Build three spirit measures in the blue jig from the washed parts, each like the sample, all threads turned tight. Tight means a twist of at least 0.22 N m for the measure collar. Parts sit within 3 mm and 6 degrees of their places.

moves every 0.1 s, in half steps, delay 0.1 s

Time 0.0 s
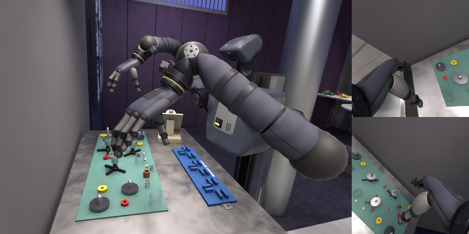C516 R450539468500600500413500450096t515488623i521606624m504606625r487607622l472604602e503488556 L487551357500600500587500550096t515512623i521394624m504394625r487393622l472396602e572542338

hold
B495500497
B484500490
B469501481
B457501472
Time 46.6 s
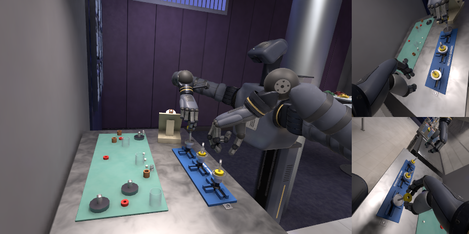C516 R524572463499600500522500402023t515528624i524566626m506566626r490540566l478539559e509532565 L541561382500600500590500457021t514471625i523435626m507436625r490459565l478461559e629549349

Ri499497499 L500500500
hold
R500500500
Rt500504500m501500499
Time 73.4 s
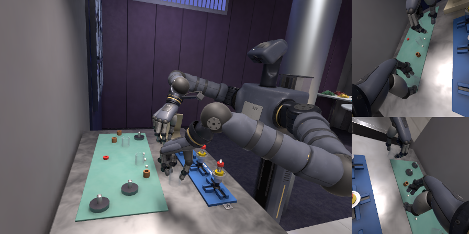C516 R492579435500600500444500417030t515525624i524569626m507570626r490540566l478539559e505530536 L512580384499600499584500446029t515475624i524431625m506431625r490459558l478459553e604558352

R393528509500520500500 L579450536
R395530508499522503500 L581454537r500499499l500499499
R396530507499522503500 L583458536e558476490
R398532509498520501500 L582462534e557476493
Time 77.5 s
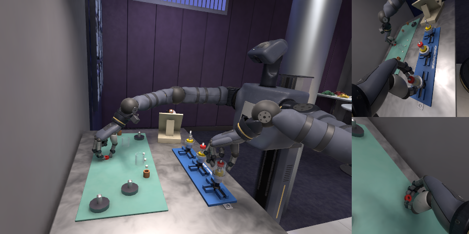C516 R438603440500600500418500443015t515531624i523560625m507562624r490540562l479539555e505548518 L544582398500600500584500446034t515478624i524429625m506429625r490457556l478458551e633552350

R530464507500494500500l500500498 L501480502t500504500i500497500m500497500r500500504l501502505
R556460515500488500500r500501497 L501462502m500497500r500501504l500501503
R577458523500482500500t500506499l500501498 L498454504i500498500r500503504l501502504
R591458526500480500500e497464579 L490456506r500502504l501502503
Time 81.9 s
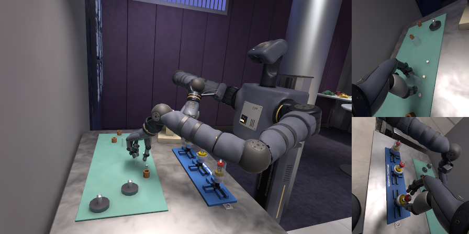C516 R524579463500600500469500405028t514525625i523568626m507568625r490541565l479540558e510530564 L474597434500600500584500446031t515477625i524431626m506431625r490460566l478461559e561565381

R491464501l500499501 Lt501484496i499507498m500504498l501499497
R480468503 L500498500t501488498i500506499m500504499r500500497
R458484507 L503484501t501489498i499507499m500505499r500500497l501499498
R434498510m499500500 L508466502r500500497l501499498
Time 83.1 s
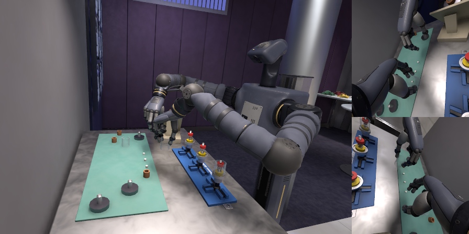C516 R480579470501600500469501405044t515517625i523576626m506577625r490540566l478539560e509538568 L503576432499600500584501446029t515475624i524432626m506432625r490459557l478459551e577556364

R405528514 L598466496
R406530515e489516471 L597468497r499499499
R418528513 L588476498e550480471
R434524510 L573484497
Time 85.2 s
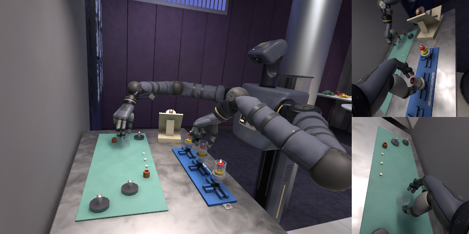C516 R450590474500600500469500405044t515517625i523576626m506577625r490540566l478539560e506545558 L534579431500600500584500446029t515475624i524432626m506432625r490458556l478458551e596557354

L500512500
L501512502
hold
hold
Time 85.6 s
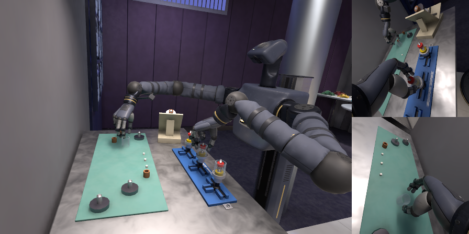C516 R450590474500600500469500405044t515517625i523576626m506577625r490540566l478539560e506545558 L534582431500600500584500446029t515475624i524432626m506432625r490458556l478458551e597559354

hold
R497516499 L500502500t501488497i499507498m500505498r500499500
R497532499t500505500i500494500m500495500 L502500499t500496499i500502499m500502499
R498534501t500506500 Lt500501500i500499500m500499500r500501500
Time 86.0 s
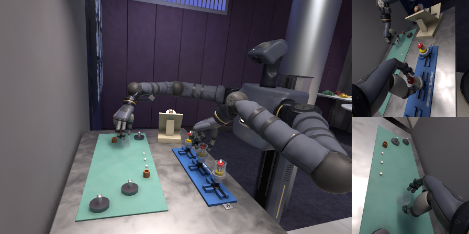C516 R450594474500600500469500405042t515518625i523575626m506575626r490540566l478539560e506547558 L534582431500600500584500446029t515476624i524432625m506432625r490457556l478458551e597559354

R500526500t500506500i500493500m500495500 Lt500502500i500498500m500498500r500501500
R500514500t500506500i500493500m500495500 L500500500t500503500i500497500m500497500
Rt500501500i500493500m500495500 L500496500t500501500i500499500m500499500
Ri500498499m500495500 L500482500t500505500i500494500m500495500r500500501l500500501
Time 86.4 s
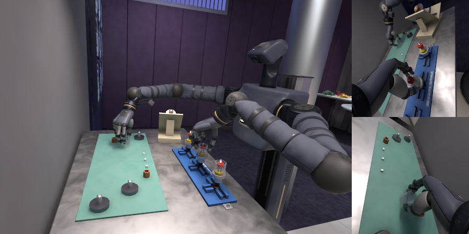C516 R450597474500600500469500405031t515523625i524569626m506569626r490540566l478539560e506549558 L534582431500600500584500446034t515478624i524429625m506429625r490459556l478458551e597559354

Rt500504499i500496499m500499500 L500466500t500512500i500487500m500487500r500501504l501502503
Rt501512498i499494499m500498499r500500499l501500499 L497456499t500512500i500487500l501503504
Rt501517496i499491498m500496498r500500497l501500497 L492456495r500501506l500501504
Rt502520495i499489497m500493497 L473472483m500497500r500500505l500500503
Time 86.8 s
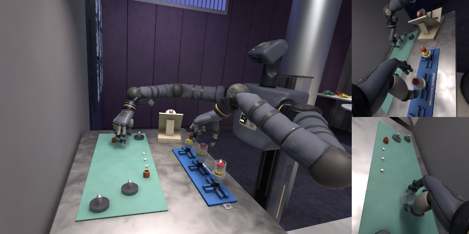C516 R450597474500600500469500405029t515523625i524567626m506568625r490540565l479539559e506549558 L533573430500600500584500446059t514490624i524416626m506416625r490460561l478461555e595555355

R502498499r500500497l501500497 L453496470r500500504l500500503
R504484500i498489497r500500497l501501497 L435512455
R511466498 L424520448r500500502l500500502
R532454495r500500497l500500498 L420526446e485508507
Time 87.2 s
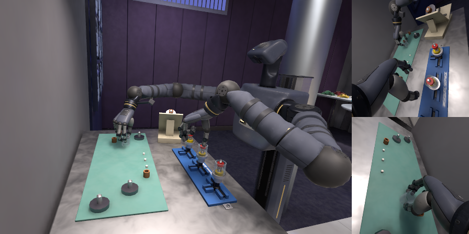C516 R451594474500600500469500405028t515524625i524567626m506568625r490540561l479540555e506547559 L520575421500600500584500446061t514491624i524415626m506415625r490460565l478461558e592557356

R558450490l500500498 L417528445l501500501
R578450490r500501497l500500498 L416528444
R590452487e515466536 L417532445
R595458486r500501498l500501498e514466531 L417534445
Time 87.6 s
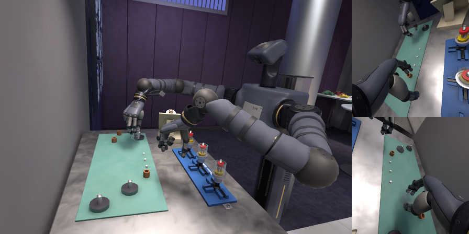C516 R464584472500600500469500405028t515524625i524567626m506568625r490541558l479540553e507543564 L504580411501600500584500446061t514491624i524415626m506415625r490460566l479460559e588558358

R597462485e512472523 L419536444
R598464484e510474517 L419538444
R598464484r499501499l500501499e508474509 L420536446
R598468484e507472503 L430534454
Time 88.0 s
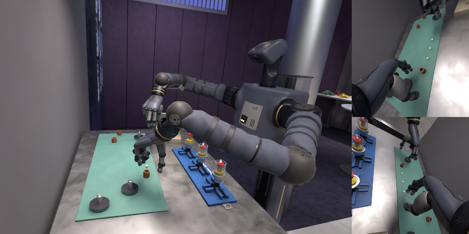C516 R489575468500600500469500405028t515524625i524567626m506568625r490542557l478541551e511534569 L483589397501600501584500445061t514491624i524415626m506415625r490460566l479460559e576561365

R599470486 L442532463
R601472485 L461526475
R598474484 L477516486
R590480487 L490508495
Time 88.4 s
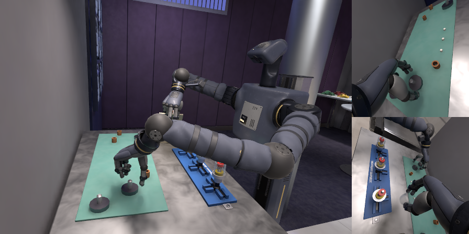C516 R511569465500600500469500405028t515524625i524567626m506568625r490542556l478541551e511528568 L474595391500600500584500445061t514491624i524415626m506415625r490460566l479460559e570562371

R575488489e501472483 L496502498
R551498492t504518496r500501500
R530504496
R515504498
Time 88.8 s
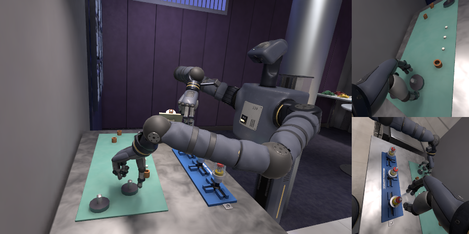C516 R523568463500600500469500405028t516524625i524567626m506567625r490543556l478541551e511524565 L473596391500600500584500446061t514491624i524415626m506415625r490460566l479460559e569562371

hold
hold
hold
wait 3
R500512500
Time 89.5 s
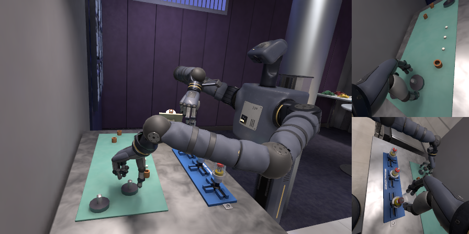C516 R524568463500600500469500405028t516524625i524567626m506567625r490543556l478541551e511524564 L473596391500600500584500446061t514491624i524415626m506415625r490460566l479460559e569562371

R501526502t501518495
R501540502
R502546499
R502538499
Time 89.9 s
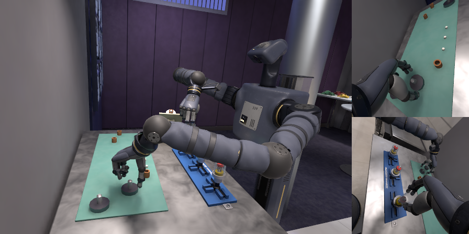C516 R524573463500600500469500405028t516524625i524567626m506567625r490543556l478541551e511527564 L473596391500600500584500446061t514491624i524415626m506415625r490460566l479460559e570562371

R500526500
R501518502
R501516502
R500514500
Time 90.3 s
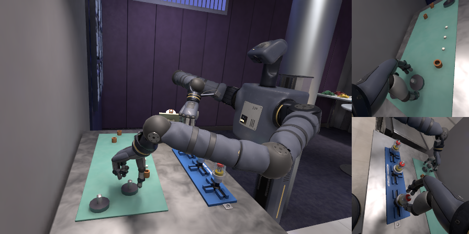C516 R524580463500600500469500405028t515524625i524567626m506567625r490543556l478541551e509530564 L473596391500600500584500446061t514491624i524415626m506415625r490460566l479460559e570562371

R500512500
hold
hold
hold
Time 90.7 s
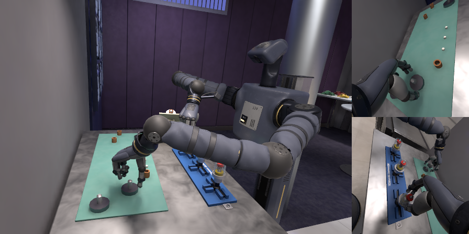C516 R524582463500600500469500405028t516524624i524567626m506567625r490543556l478541551e509531564 L473596391500600500584500446061t514491624i524415626m506415625r490460566l479460559e570562371

R498502501t501509498i499494498m500497499 L497516499
Rt499500500i500499500m500499500 L497532499
R498502501t500498500i500501500m500501500 L497534499
Rt500498500i500503500m500503500 L497526499
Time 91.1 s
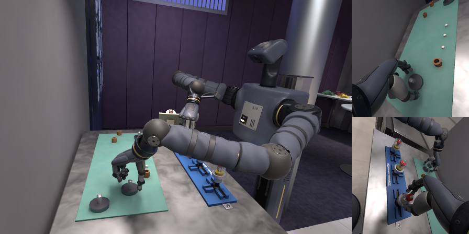C516 R524582463500600500469500405030t515522625i524568626m506568625r490543556l478541551e509531564 L473600390500600500584500446061t514491624i524415626m506415625r490460566l479460559e570564372

Rt500497500i500504500m500504500 L500514500
Rt500495500i500508499m500506500r500499502l500499501
Rt500497500i499506499m500504500r500498504l501498505
Rt500499500i499503500r500499503l500499504 Lt501495500i500504500m500504500
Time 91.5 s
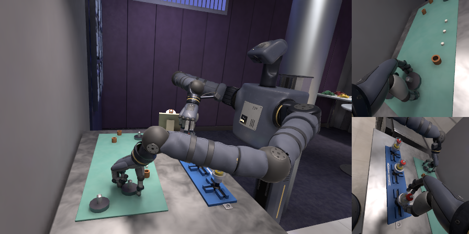C516 R524582463500600500469500405038t515519625i524572626m506572625r490543557l478541551e509531564 L473603390500600500584500446061t514491624i524415626m506415625r490460566l479460559e570565372

Rt500501500r500499506l500499503 L500502500i500505500m500505500
Ri500499500l500499504 Lt500495500
Rr500499505 Lt500496500i500505500m500505500
Rr500500502l501500504 Lt500496500i500505500m500505500
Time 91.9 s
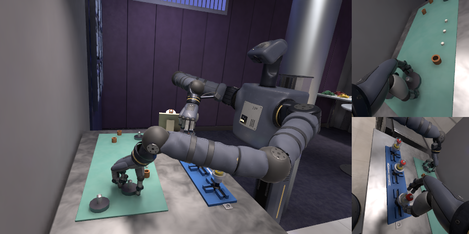C516 R524582463500600500469500405041t515518624i524575626m506574625r490541564l478539557e509531564 L473603390500600500584500446052t515487624i524419626m506420625r490460566l479460559e570565372

Rm500501500r500500502l501500502 Lt500496500i500505500
Lt500501500i499500500m500505500
Lt500496500i499502500m500501500
Lt501489499i499505499m500503499r500500498l500500498
Lt501483498i499508499m500505499r500500497
R500496500t500496500i500504500m500504500 Lt501483497m500506498l501500497
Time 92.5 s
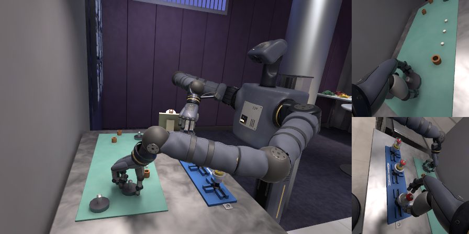C516 R524582463500600500469500405041t515519624i524575625m506575625r490540566l479539560e509531564 L473603390500600500584500446047t515485624i524422625m506424625r490460565l479460558e570565372

R500482500t500490500i500510500m500510500e504484502 Lt501483497i499509499m500508498r500500497
R500464500 Lr500500497l501499498
R498444501 Ll500500498
R491426505500498500500 Lr500500497l500500498
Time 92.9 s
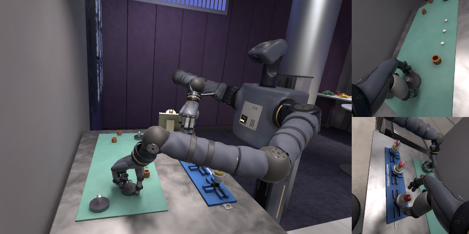C516 R524578463500600500469500405057t515511625i524583626m506583625r490540566l479539560e510528564 L473603390500600500584500446045t515484624i524423625m506424625r490460562l479460556e570565372

R472422515500492500500
R451426528500488500500 L501498502r500499497l500499498
R435440540500484500500 L504486502
R423456547500482500500 L510472501500498500500
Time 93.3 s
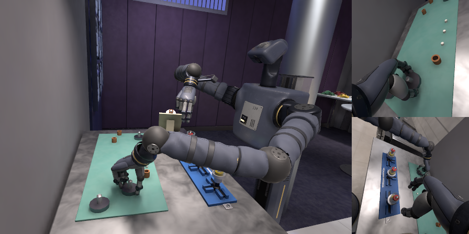C516 R518561466500600500474500403061t515509625i524585625m506585625r490540566l479539560e513525569 L473603390500600500584500446045t515484624i524423626m506424625r490460559l479460553e570565372

R417472549500480500500e510518531 L530460503500496500500t500484497r500499498l500499498
R415484550500480500500e507518524 L553454505500496500500
R414496551500480500500e503524517 L572452507500494500500
R414506551501478502500e499526510 L588450509500492500500r499498499
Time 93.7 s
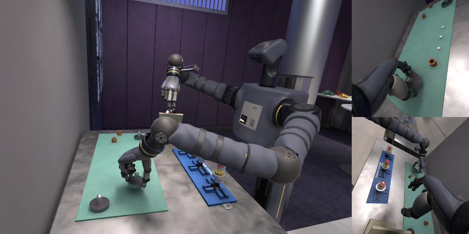C516 R498554478501600500491500400061t515509625i524585625m506585625r490540566l479539560e515530577 L482594391500600500585500448045t515484624i524423626m506424625r490458556l478458551e579563364

R416520551501478502500e495528503 L593452511500492500500
R418532550501480502500e496524500 L593454511502492499500
R421544546501482502500 L594456512501492497500
R427554542500482500500 L596456511501492497500e575476470
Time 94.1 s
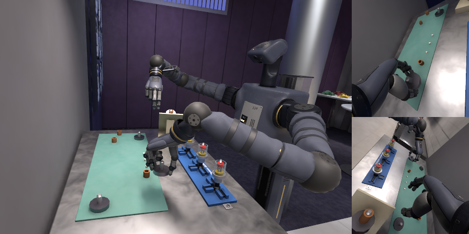C516 R481558488500600500505500400061t515509625i524585625m506585625r490540566l479539560e514535577 L499585393499600500588501453045t515484624i524423626m506424625r490457556l478458551e592561357

R438568536500484500500 L598458510502492499500e576470475
R447578532501488502500 L598460510502492499500
R459586525501490502500 L599466512501492497500
R468590517501492502500 L597468513501492497500
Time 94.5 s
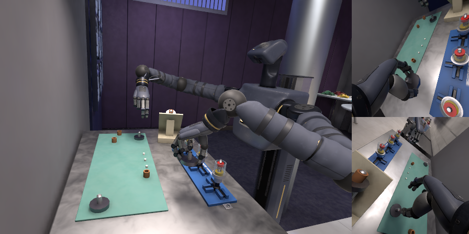C516 R466575498501600500518500402061t515509625i524585625m506585625r490540566l479539560e512544575 L524575396499600500592501460043t515483624i524426625m506424625r490457556l478458551e613554350

R480584513 L588478509502492499500i500505499m500510498
R491570508501498502500e502522503 L575490508502494499500
R498550504 L553502505501496497500
R498532501 L527510502
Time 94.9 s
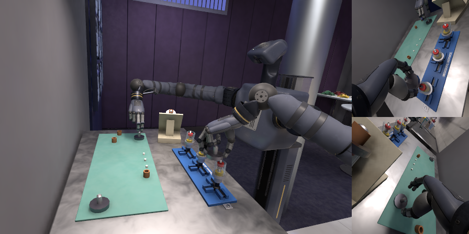C516 R462591500500600500521500402061t515509625i524585625m506585625r490540566l479539560e512549574 L540571398499600500593501464043t515483624i524426625m506424625r490457556l478458551e626551349

R497516499 L510510501
hold
hold
R503498501
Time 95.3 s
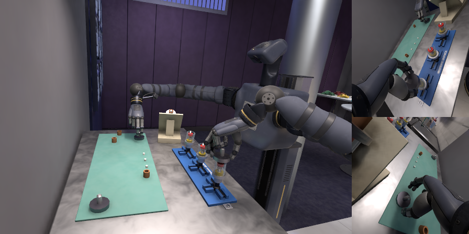C516 R461596500500600500521500402061t515509625i524585625m506585625r490540566l479539560e512551574 L544573398500600500594500465043t515483624i524426625m506424625r490457556l478458551e631551349

hold
hold
hold
R500516500
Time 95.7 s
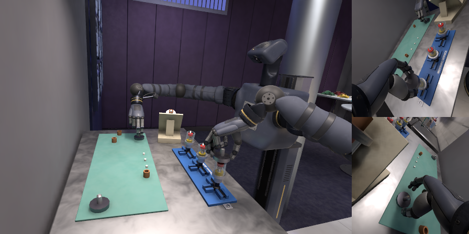C516 R462596500500600500521500402061t515509625i524585625m506585625r490540566l479539560e512551575 L544573398500600500594500465043t515483624i524426625m506424625r490457556l478458551e630551349

R500532500
R500534500
R501526502t500505500i500496500m500496500
R501516502t500506500i500495500m500495500
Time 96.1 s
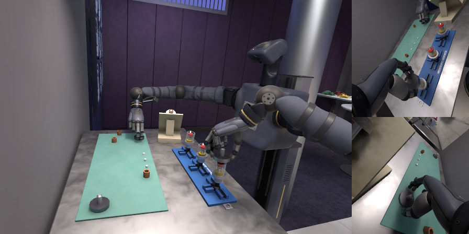C516 R462602500500600500521500402061t515509625i524585625m506585625r490540566l479539560e512553574 L544573398500600500594500465043t515483624i524426625m506424625r490457556l478458551e630551349

Rt500506500i500495500m500495500
Rt500504500i500495500m500495500
Rt500499500i500495500m500495500
Ri500495500m500495500
